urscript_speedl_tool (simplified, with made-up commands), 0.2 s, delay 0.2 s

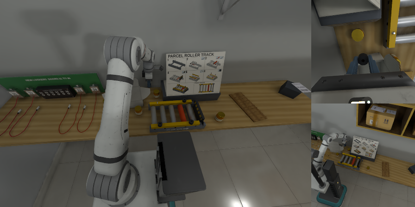R -51 588 676, -3 100 1, 6 1 -100, 28. Base. Head -95 50. Camera 746, 0 77 64, 100 0 0

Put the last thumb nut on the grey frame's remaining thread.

speedl(in_tool([0.035, 0.209, 0.007, -0.03, 0.05, -0.67]), a=5)
rq_move(255)
set_base([0.000, 0.000, 0.00])
set_head([0.00, 0.00])
